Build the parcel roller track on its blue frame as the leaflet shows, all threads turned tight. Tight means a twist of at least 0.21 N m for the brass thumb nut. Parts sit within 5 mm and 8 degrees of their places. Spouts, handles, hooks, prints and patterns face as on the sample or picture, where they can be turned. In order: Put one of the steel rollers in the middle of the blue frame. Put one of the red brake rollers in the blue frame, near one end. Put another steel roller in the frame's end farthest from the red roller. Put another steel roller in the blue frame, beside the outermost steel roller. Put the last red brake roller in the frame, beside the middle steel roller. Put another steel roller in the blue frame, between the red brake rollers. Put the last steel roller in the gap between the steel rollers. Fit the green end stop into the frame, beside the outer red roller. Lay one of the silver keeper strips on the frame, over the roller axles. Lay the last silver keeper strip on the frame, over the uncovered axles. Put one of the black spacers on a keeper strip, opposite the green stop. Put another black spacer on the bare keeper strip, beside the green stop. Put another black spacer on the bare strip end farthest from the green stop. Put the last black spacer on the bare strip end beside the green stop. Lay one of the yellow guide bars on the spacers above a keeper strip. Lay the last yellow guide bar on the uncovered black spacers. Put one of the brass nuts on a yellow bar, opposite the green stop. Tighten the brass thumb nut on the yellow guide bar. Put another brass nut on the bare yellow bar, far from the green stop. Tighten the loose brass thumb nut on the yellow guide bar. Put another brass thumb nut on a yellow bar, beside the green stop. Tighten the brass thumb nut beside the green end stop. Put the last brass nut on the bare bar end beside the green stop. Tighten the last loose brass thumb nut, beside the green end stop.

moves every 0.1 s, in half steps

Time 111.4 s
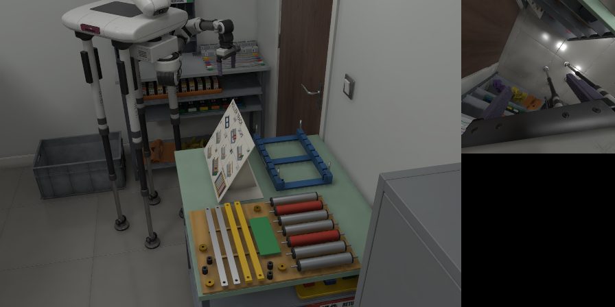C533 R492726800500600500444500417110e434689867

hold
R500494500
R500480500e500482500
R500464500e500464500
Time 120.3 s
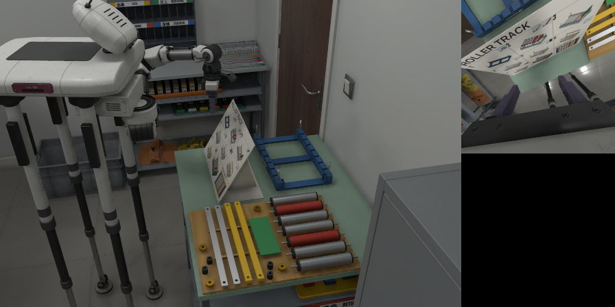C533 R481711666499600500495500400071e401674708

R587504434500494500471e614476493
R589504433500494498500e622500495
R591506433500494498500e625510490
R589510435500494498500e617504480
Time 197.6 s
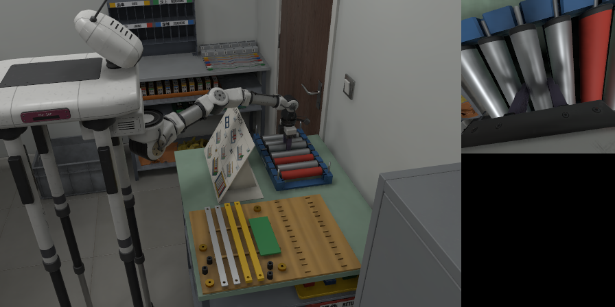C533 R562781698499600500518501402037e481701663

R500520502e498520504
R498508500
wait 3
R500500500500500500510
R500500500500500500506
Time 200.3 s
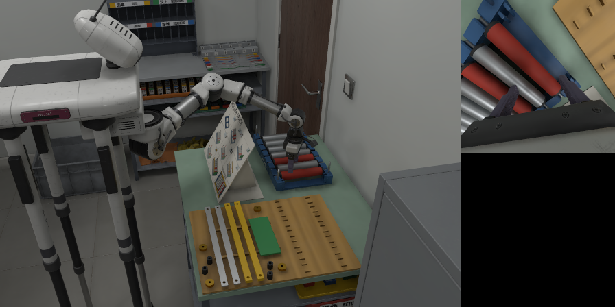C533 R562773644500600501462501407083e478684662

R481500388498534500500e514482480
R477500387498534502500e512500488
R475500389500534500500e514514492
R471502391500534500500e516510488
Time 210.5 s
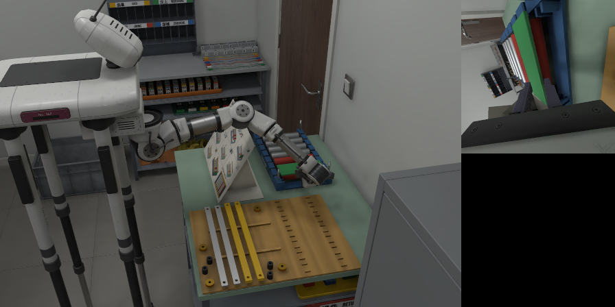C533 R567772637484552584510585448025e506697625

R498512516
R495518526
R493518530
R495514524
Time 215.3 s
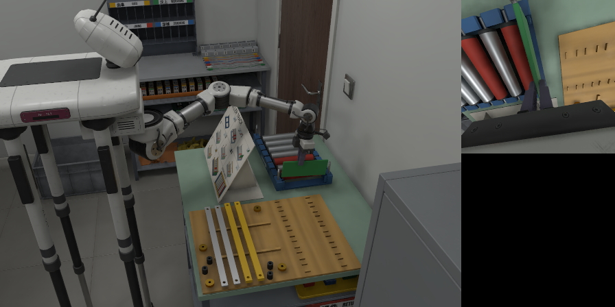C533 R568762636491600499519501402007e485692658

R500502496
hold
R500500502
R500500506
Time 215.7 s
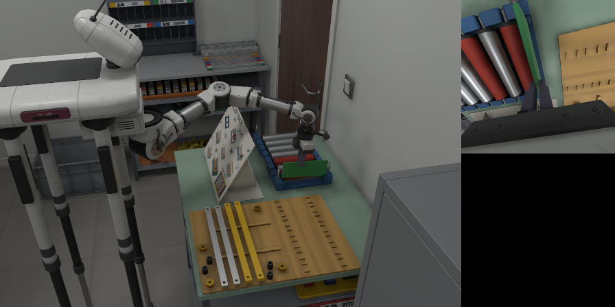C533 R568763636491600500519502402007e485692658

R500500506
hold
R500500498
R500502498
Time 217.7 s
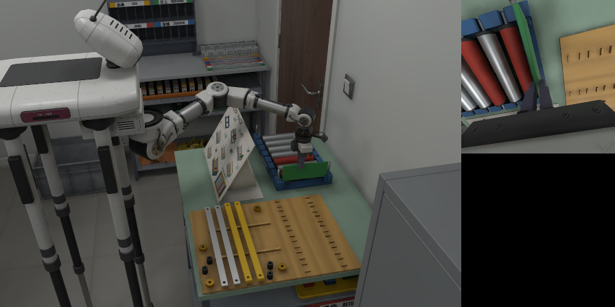C533 R568766637497600501518502402007e483693660

R498502498500500496500
hold
R500500500
hold
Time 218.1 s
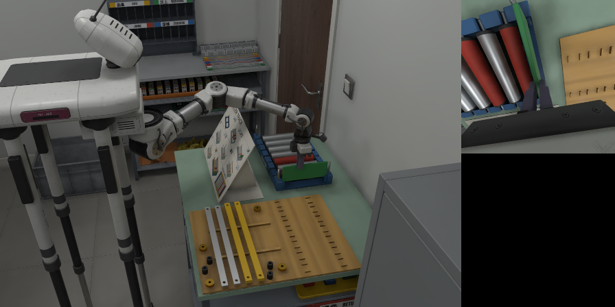C533 R568767636499600501518501402007e482693661

R500500500
hold
R500508500
R498516500
R498524500e502506500
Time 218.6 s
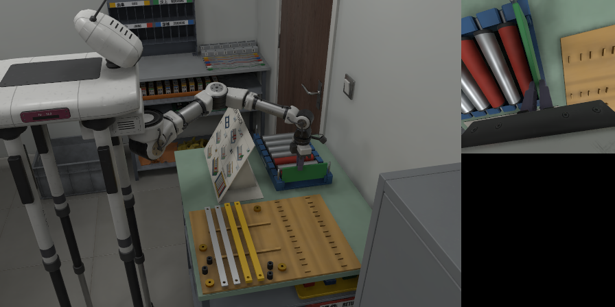C533 R567768636498600501518501402007e482694661

R498528500500500498500e500506502
R500522498
R498516500
hold
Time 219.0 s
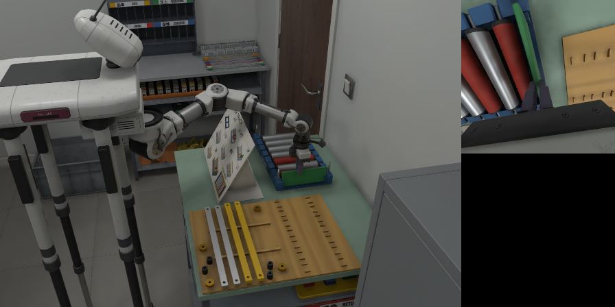C533 R567773636499600501518501402007e482695662

hold
hold
R500500500500500500513
hold
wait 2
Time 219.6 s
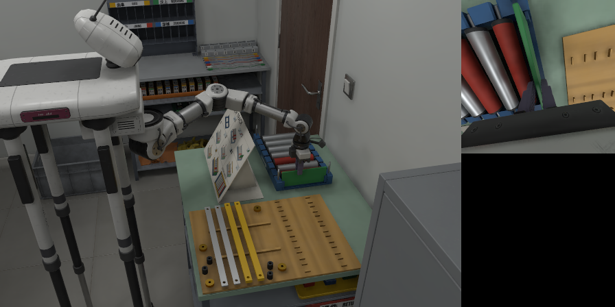C533 R567773636499600501518501402014e482696662

hold
hold
hold
hold
R500488498
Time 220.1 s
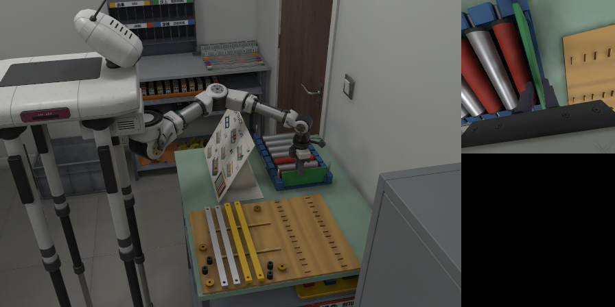C533 R567773636499600501518501402020e482696662

R496474492500504500530
R487458472500514500500
R475454449500524500500
R464462427500532500500e492466498
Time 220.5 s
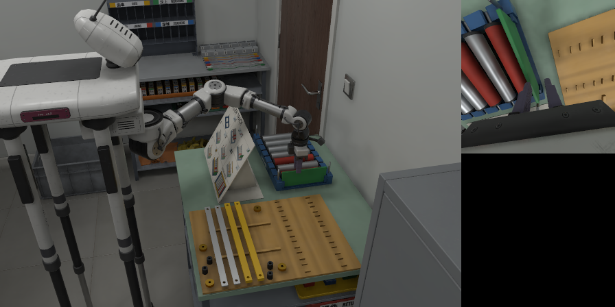C533 R564765629500600501507501400034e481692662

R456474415500536500500e494468496
R450484407500538500500e498480496
R448488407500540500500e500486496
R446492409500540502500e504486492
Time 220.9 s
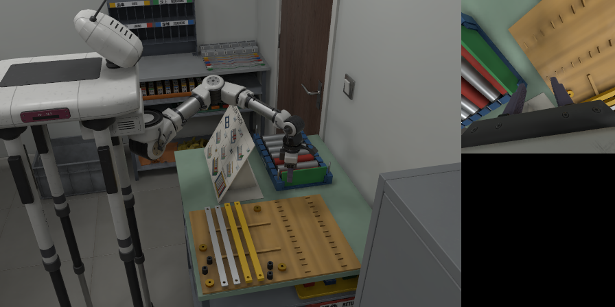C533 R553762610500600502479502402050e480687661

R444492411498540502500e506486490
R442494411498538502500e508490488
R440496413500538500500e510492486
R438496413500540500500e514494484
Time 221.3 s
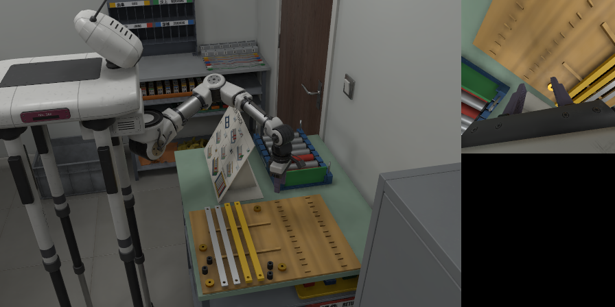C533 R541761592500600501453501412050e481684659

R436496414498540500500e516494482
R434496418498538502500e519494478
R432498418500538502500e523496475
R430498420500540500500e525496471
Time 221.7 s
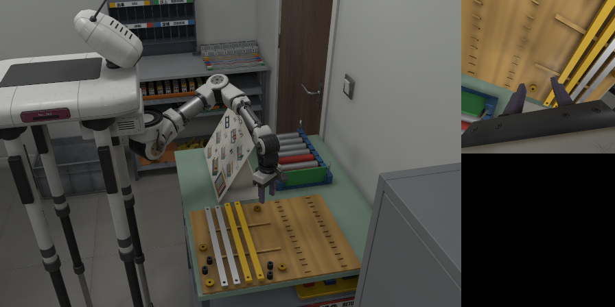C533 R527760575500600501430501429050e485683654

R428500420498540500500e527498469
R428498422498538500500e529498465
R426500424500538502500e533500459
R424500426500540502500e533500453
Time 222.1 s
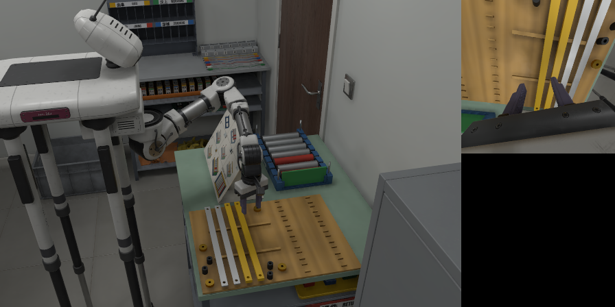C533 R511760559500600501413500451050e491682647

R424500428500540502500e533498451
R422498432500538500500e533498447
R423500436500536500500e533500443
R439502451498528500500e525502453
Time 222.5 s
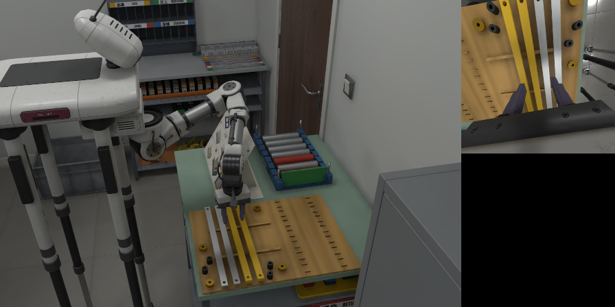C533 R497760547500600501404501473050e498682635

R459500465498520502500
R480500484
hold
R500500500500500500500
hold
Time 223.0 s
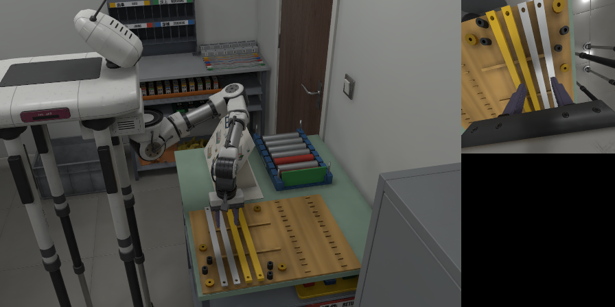C533 R492760542500600500402500482050e501682631

R500502500500500500480
R500510504
R500524506
R500546508
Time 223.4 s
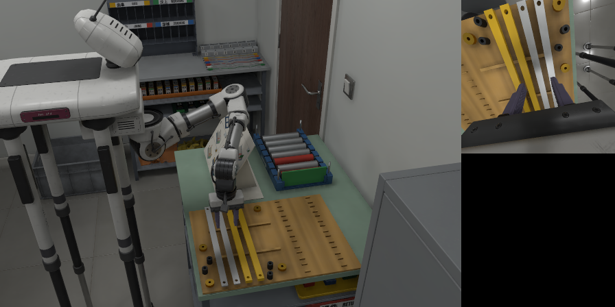C533 R492762543500600500402500482050e501683631

R500566508e508526498
R498576506
R498574504
R498558502
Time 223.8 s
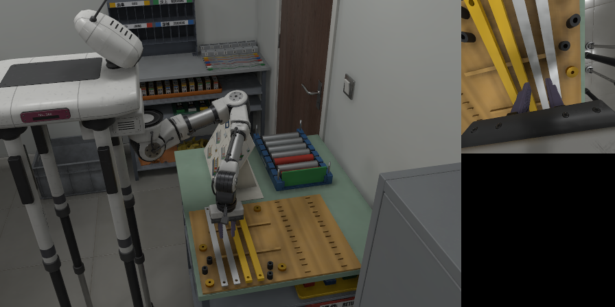C533 R491776544499600500402500482030e503690630

R500540500
R500518500
R500506500
hold
hold
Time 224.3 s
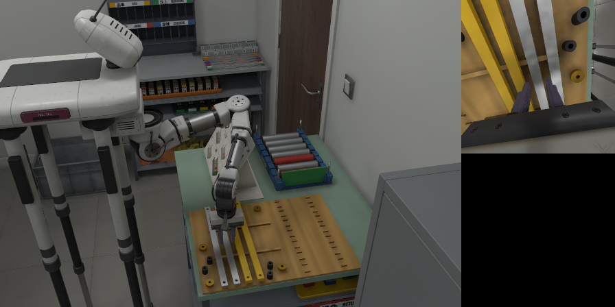C533 R491782544500600500402500482030e504694629

R502506500
R502512500
R500522500
R500526500
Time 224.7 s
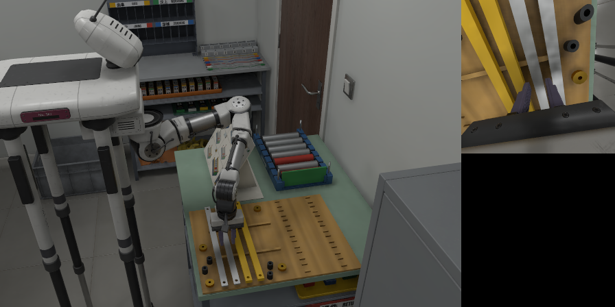C533 R492784544500600500402500482030e505695629

R500522500
R500514500e502502494
hold
R500502500
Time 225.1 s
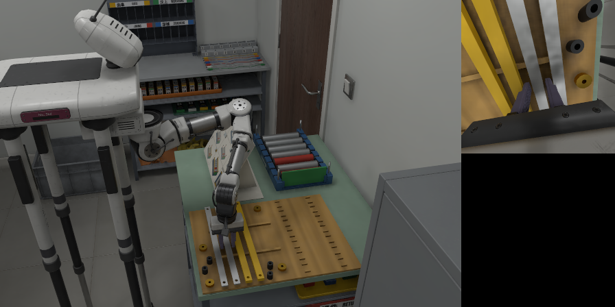C533 R492788544500600500402500482030e505696628

hold
R500500500500500500483
hold
R500500500
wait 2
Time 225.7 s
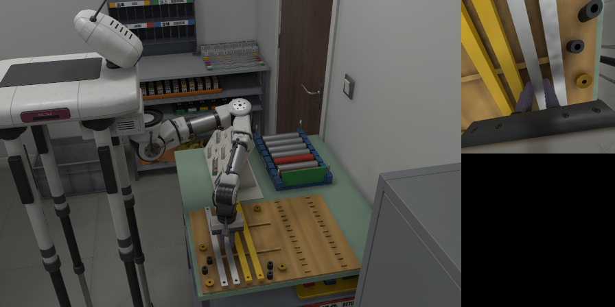C533 R492788544500600500402500482021e505697628

hold
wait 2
R500486502
R502468502
R504436504
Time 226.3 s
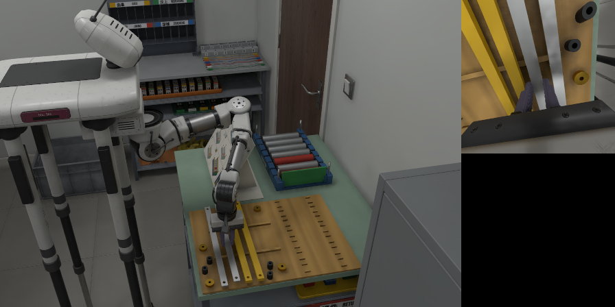C533 R492783544500600500402500482021e505695629

R504408504e482448520
R506392510e473436525
R510388516e467438531
R517392524e463450541
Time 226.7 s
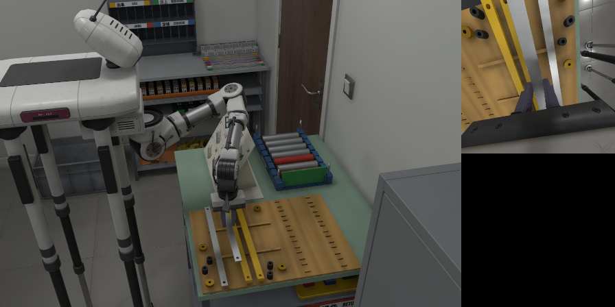C533 R494761547500600500402500482021e499683634

R523394533e465478547
R531400543e467500553
R537406551
R543414559
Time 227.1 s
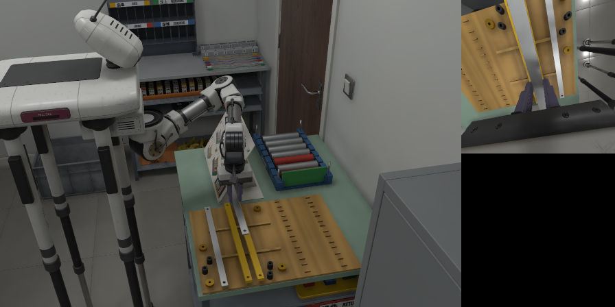C533 R500741556500600500402499482021e492680645

R548422567
R552434575
R556444581e455496547
R560454583e457498543
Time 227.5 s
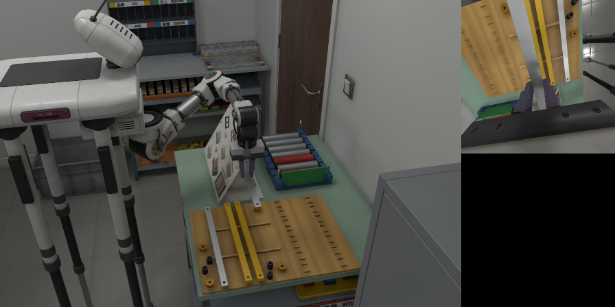C533 R512727572499600500402499482021e482679656

R562460587e459498537
R564470590e459492531
R566476592e463494527
R566482592e471502523
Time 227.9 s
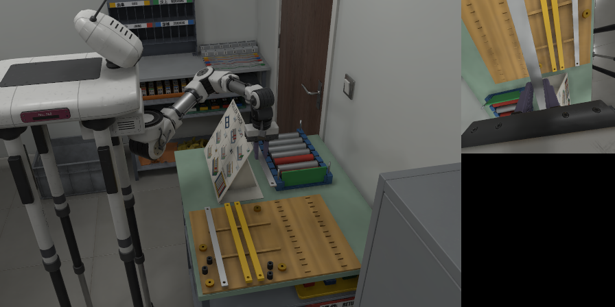C533 R525721590499600500402499482021e474679663

R566488594e480510520
R566496594e486514516
R564504592e492520514
R560522583e496522512
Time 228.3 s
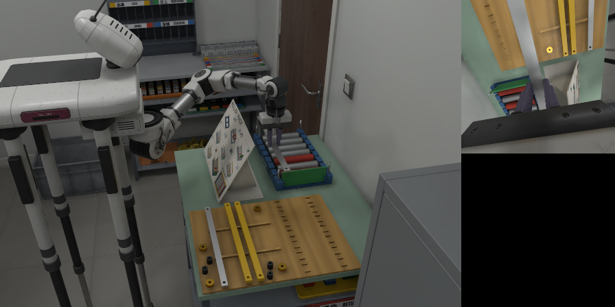C533 R538721609499600500402499482021e471682667

R552538571
R535546549
R519540524
R508524508
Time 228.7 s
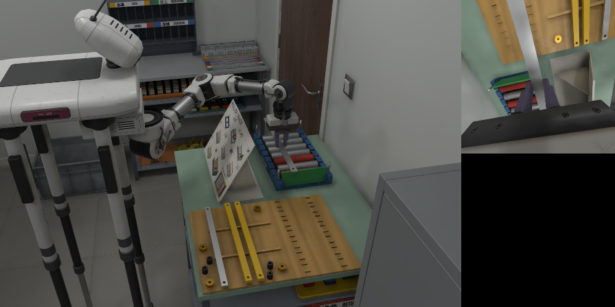C533 R545729618499600500402499482021e471687668

hold
hold
hold
B500501500
B500503500
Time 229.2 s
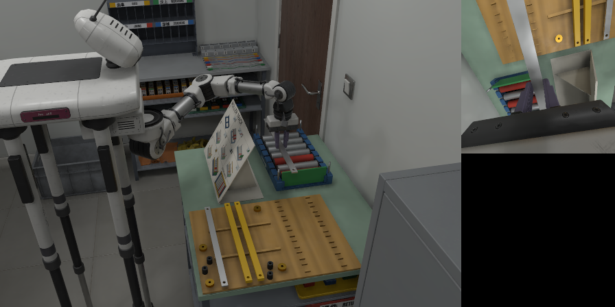C533 R545730618499600500402499482021e471688669

B499505499
B499508498
B499511498
B499514498
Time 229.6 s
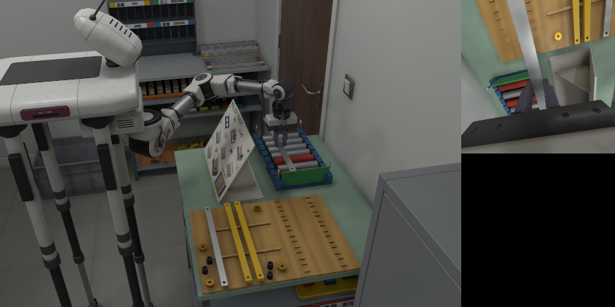C533 R544730621499600500402499483021e470688671

B498516497
B498518496
B498521496
B498524496
